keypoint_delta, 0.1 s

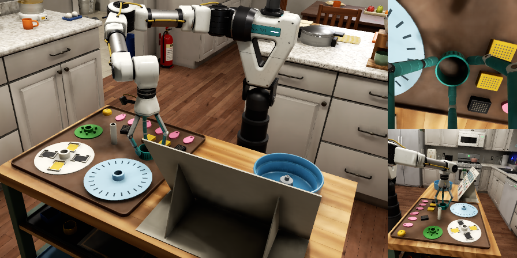R -125 696 1055, 0 100 0, 72 0 69, 57, tips 0 -35 199, 31 18 199, -30 17 200. Base. Camera 728, 3 50 87, 100 -5 0

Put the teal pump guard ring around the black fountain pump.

R500500500513500512487500488t500514497i482489495m518489495
